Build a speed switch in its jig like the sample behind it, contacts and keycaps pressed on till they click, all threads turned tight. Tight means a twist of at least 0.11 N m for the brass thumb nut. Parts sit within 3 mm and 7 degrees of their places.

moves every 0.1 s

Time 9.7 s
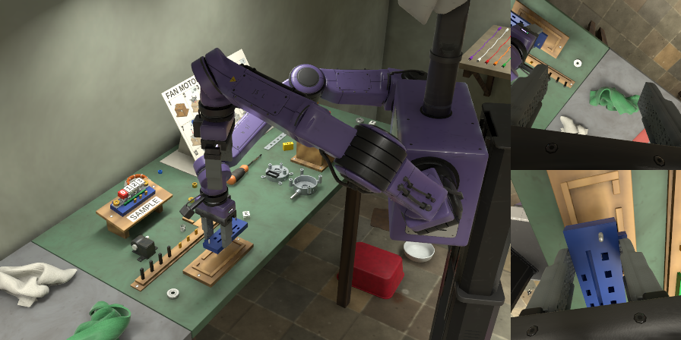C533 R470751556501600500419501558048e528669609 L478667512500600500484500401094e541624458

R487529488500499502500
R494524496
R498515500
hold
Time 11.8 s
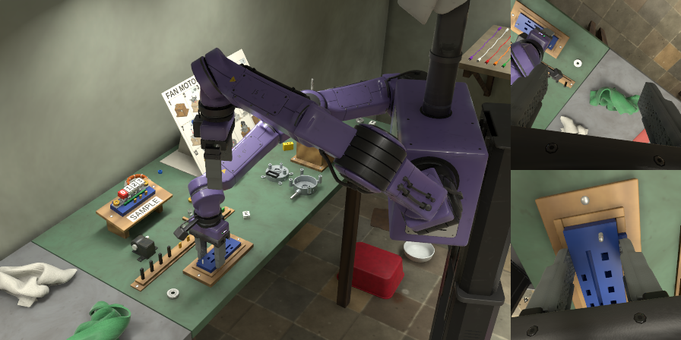C533 R466763553500600500418500557048e529680601 L478667512500600500484500401094e541624458

hold
hold
R500500500500500500511
hold
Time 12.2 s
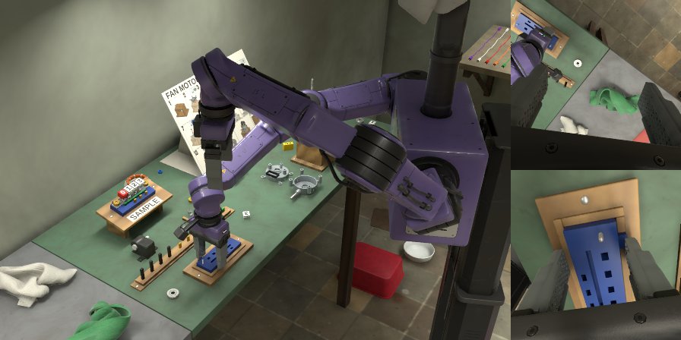C533 R466763553500600500418500557059e529680601 L478667512500600500484500401094e541624458

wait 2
R500498500
R500493500
R500486501
R501474503
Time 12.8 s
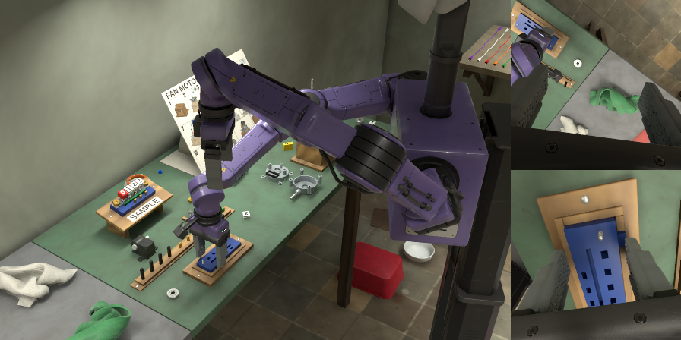C533 R466761553500600500418500558059e529679601 L478667512500600500484500401094e541624458

R503465507
R507464521
R511471537e500462545
R516483555
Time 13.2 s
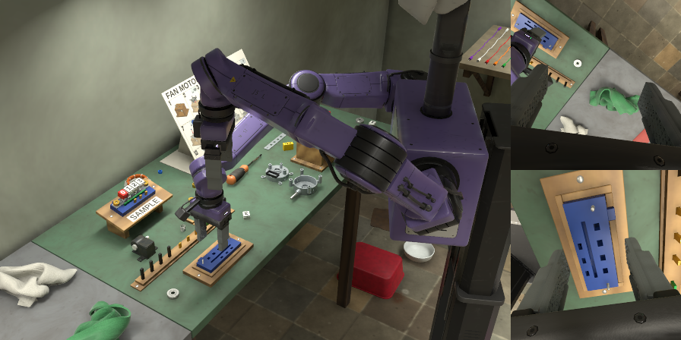C533 R468750559500600500418500557059e528668611 L478667512500600500484500401094e541624458

R520492568
R524498577
R525500580
R525500581
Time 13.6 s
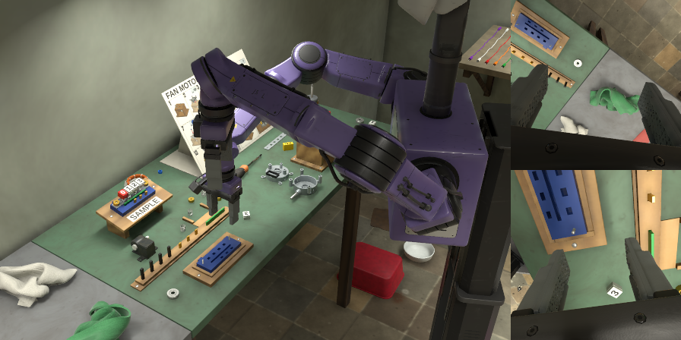C533 R475748583499600500418500557059e532659634 L478667512500600500484500401094e541624458

R525500580500499499481
R525501580
R525501580
R525501581
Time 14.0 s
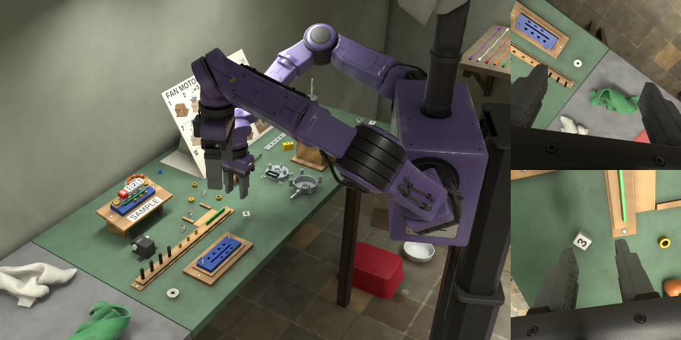C533 R482748606500600500418500557040e543655655 L478667512500600500484500401094e541624458

R525501581
R525501581
R525501581e545499537
R525501581
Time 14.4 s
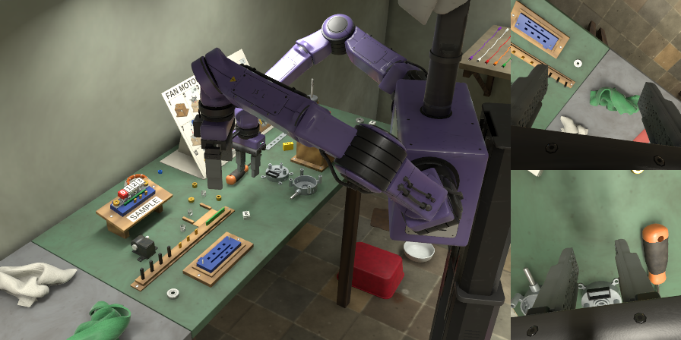C533 R491748636500600499418500557040e558655670 L478667512500600500484500401094e541624458

R525501581
R525501581
R525501581
R525501582
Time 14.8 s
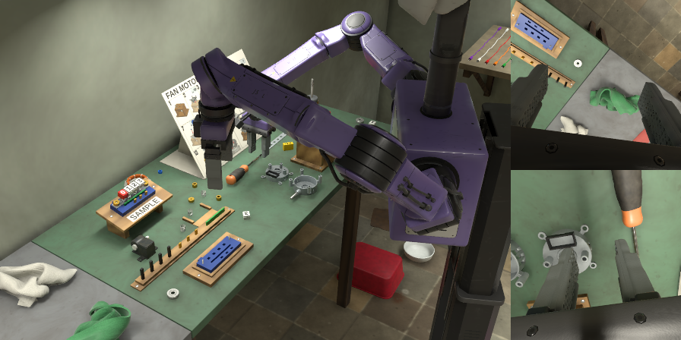C533 R498748660500600499418500557040e574657679 L478667512500600500484500401094e541624458

R525501582
R525502582
R525503581
R524510578501499500500
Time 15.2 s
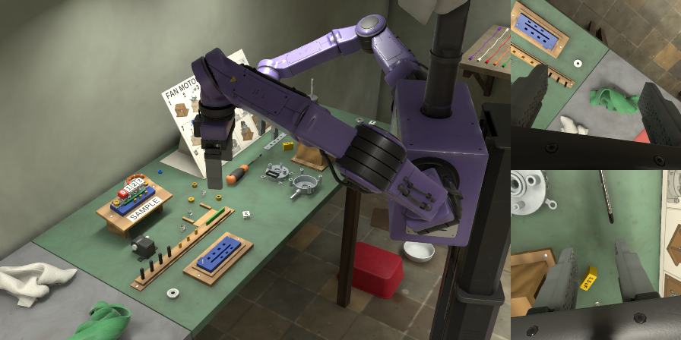C533 R508748690500600499418500557040e585661684 L478667512500600500484500401094e541624458

R522517571
R518529555
R512536538
R506535520
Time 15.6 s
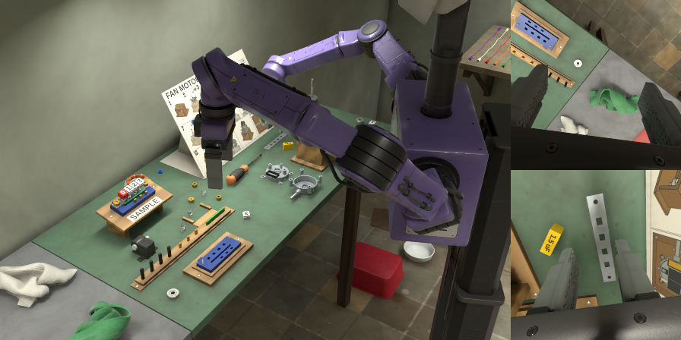C533 R514756710500600499417500556040e585665685 L478667512500600500484500401094e541624458

R502527509
R501515503
hold
hold
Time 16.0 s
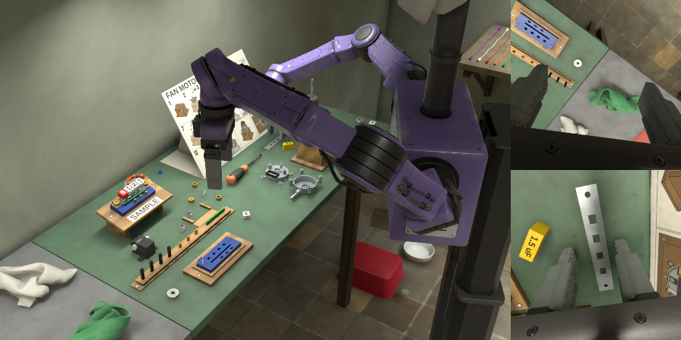C533 R514763712500600500417500556040e582668684 L478667512500600500484500401094e541624458

hold
hold
R499505501
R498511502
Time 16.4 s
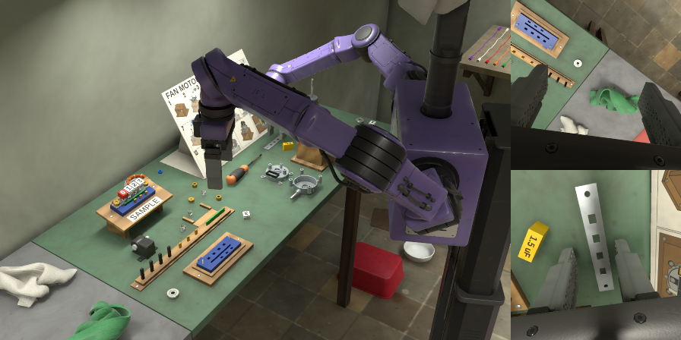C533 R514764713500600500417500556040e582668684 L478667512500600500484500401094e541624458

R499515502
R499515501
R500510500
R500505500
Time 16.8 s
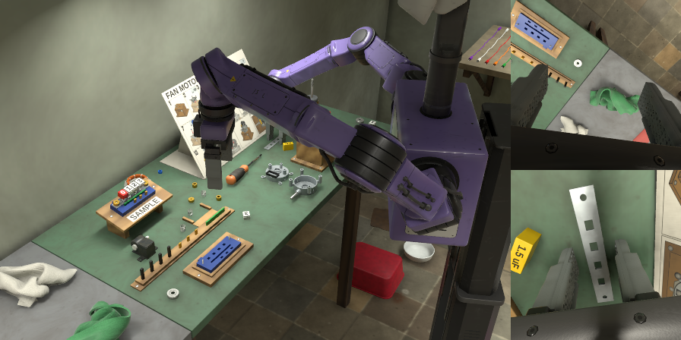C533 R514768713500600500417500556040e580670684 L478667512500600500484500401094e541624458

hold
hold
hold
R500500500500500500460
hold
